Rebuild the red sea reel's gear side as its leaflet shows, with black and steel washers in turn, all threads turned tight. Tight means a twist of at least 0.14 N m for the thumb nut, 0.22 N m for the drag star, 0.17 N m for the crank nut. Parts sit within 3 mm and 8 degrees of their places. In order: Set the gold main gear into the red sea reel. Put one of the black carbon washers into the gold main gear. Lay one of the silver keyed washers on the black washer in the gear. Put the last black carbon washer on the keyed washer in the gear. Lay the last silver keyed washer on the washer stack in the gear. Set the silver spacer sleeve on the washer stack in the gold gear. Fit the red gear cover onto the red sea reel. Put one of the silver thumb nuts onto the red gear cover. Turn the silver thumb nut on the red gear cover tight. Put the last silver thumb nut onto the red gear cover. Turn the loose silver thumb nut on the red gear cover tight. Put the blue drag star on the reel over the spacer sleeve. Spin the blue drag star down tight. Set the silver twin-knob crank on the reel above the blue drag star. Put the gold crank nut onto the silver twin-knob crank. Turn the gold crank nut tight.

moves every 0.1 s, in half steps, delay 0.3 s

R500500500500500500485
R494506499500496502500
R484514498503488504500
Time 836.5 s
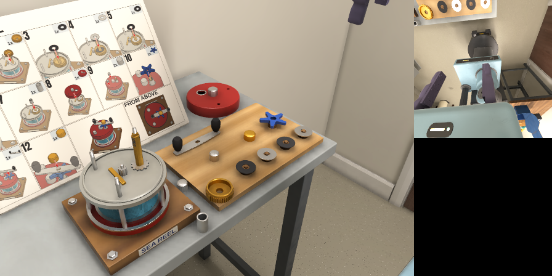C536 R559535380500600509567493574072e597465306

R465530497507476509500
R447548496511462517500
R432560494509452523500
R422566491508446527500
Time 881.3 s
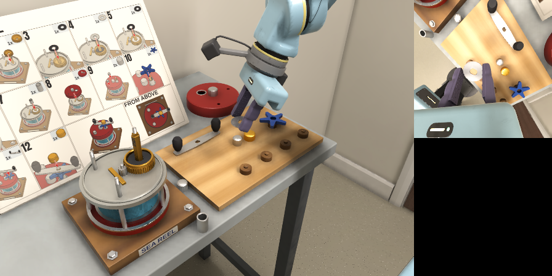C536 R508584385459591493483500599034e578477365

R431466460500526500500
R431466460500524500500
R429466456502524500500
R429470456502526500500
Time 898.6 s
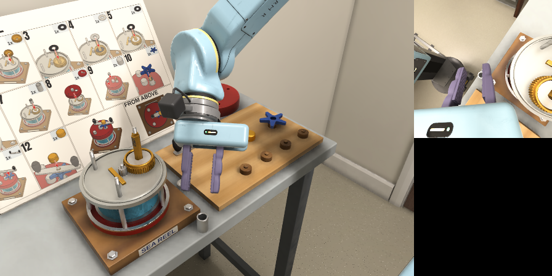C536 R493590345497564423400499503029e556504386

R500536502
R500526500
hold
hold
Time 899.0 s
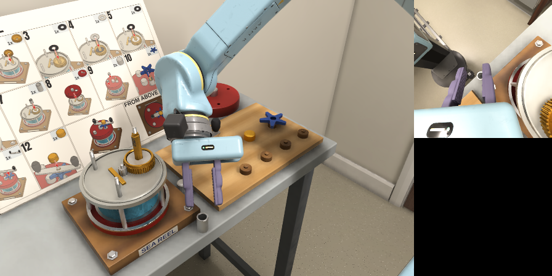C536 R494597344507562422400499490029e552512389

hold
R500510500
R500522500
R500530502
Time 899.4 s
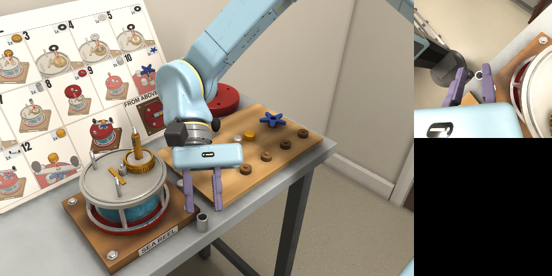C536 R494599344507562422400499490029e551513389

R500532502
R502524500
R504514499
hold
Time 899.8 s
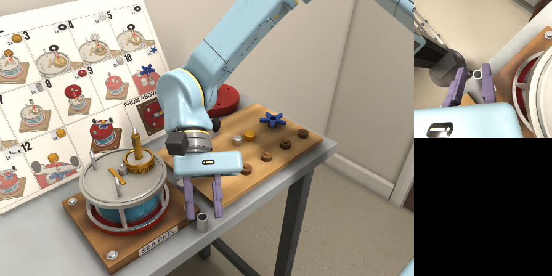C536 R494604344507562422400499490029e549517391

hold
R500500500500500498470
hold
hold
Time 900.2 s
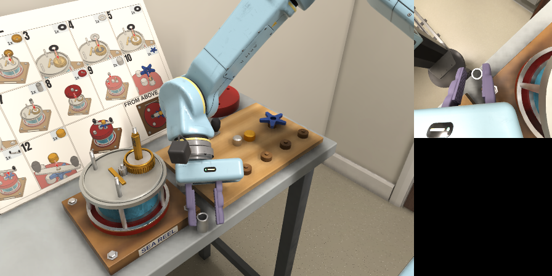C536 R495606344507562422400499490029e549518391

hold
hold
hold
hold
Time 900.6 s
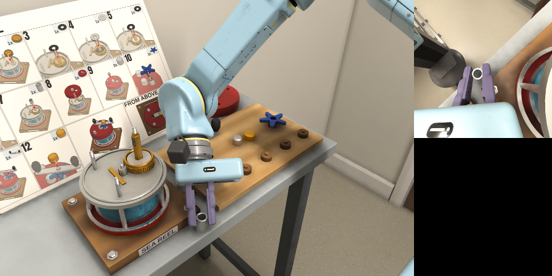C536 R495606344507562422400500490017e549518391

hold
R500486500
R498468500500504500500
R494446503500520500500
R488430504500536500500
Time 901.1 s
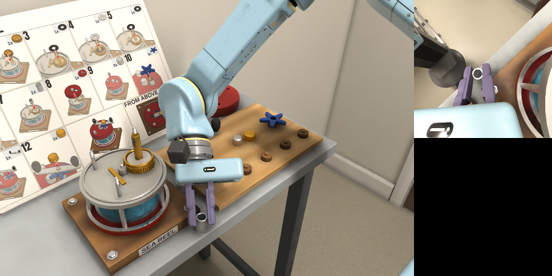C536 R495606344507562422400500490016e549517391

R477422511500548502500
R466420519500554502500
R458418529500558500500
R450422532498558500500e543446473
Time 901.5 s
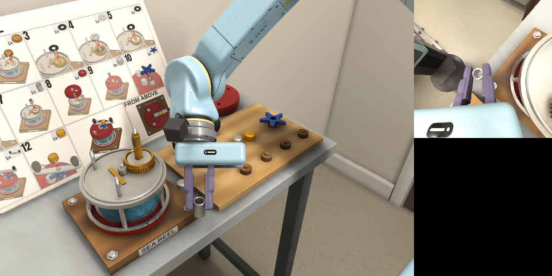C536 R493593345493562422400500509016e558505388

R443428537498558500500e532454471
R440432543500558500500e525458464
R441440541502554500500
R447452536500548502500
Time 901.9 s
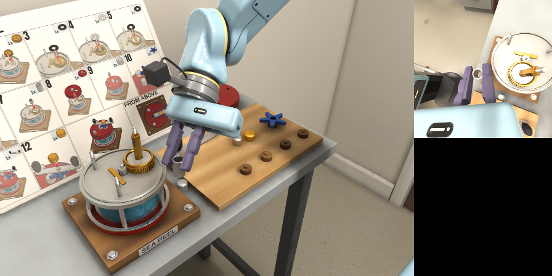C536 R481575352457562434416500555016e567492382

R462474528500534502500
R480498517500518500500
R493506507500508500500
R498504500
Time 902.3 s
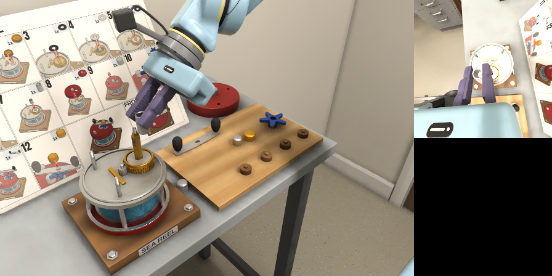C536 R471565360438562452438500579016e569486375

hold
hold
hold
hold
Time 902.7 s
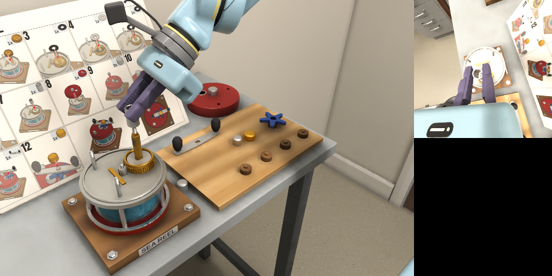C536 R470566361436562455443500582016e568487375

R500504498
R500508498
R500510500
R500512500
R500512500
R500512500
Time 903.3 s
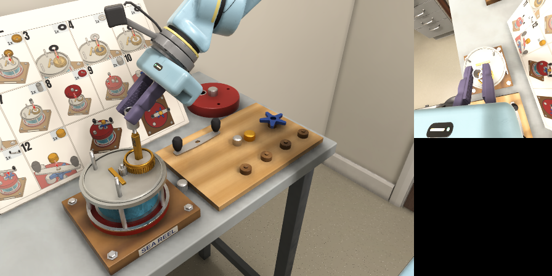C536 R470567361436562455443500582016e568487376

R500512502
R500512500
R500510500
R500512500
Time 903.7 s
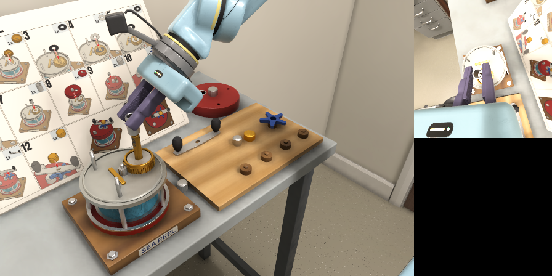C536 R470569361436562455443500582016e567489377

R500512500
R500512500
R500512500
R500512500
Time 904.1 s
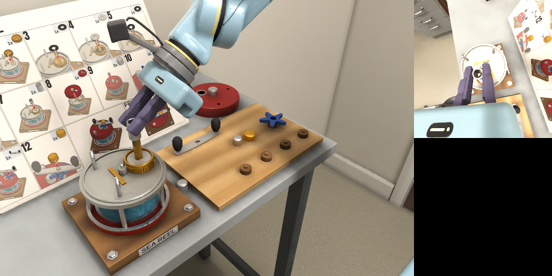C536 R470572361436562455443500582016e567490379

R500510500
R500512500
R500512500
R500512500
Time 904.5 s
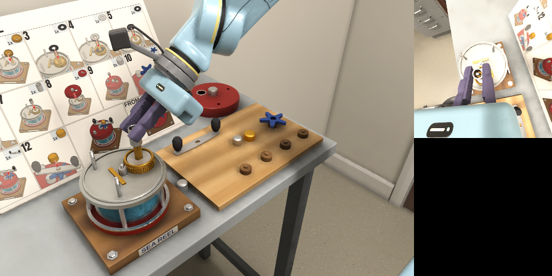C536 R470574361436562455443500582016e566492380

R500512500
R500512500
R500510500
R500510500
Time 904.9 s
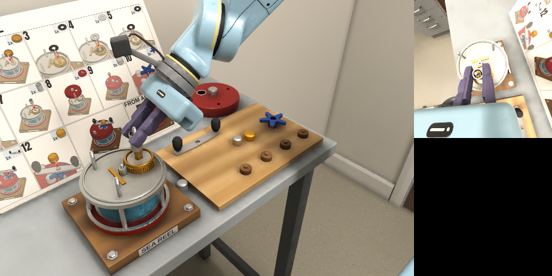C536 R470577361436562455443500582016e565494382

R500512500
R500512500
R500508500
hold
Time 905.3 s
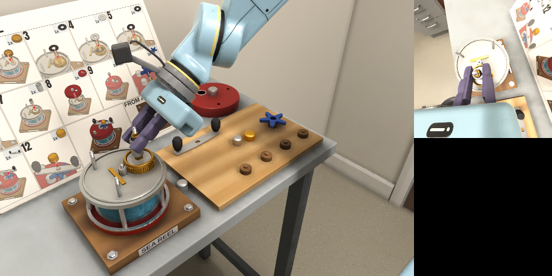C536 R470579361436562455443500582016e565495384

R500502500
hold
R500502500502500500510
R500502500502500500509
hold
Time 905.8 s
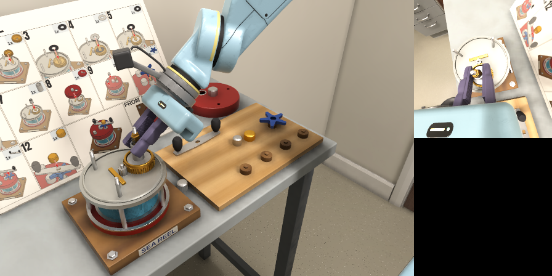C536 R470581361436562455443500582016e565496384

hold
hold
R498496502
R498488502
